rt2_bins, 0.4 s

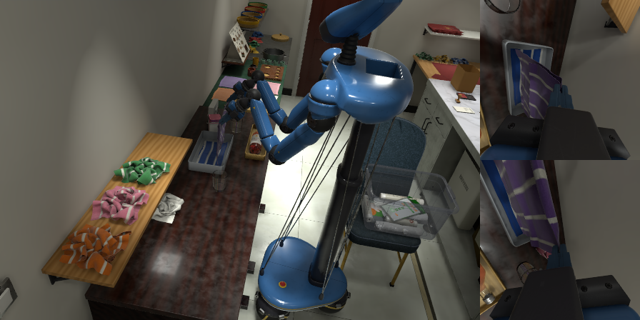R 615 -281 314, 67 11 -74, 73 11 67, 3. L 576 -30 313, 67 10 -74, 73 11 68, 3. Base. Camera 82 1579 1247, 19 -80 -57, -96 -28 7

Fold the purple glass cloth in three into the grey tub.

0 119 126 110 126 134 128 239 118 126 110 128 134 127 255 128 128 128
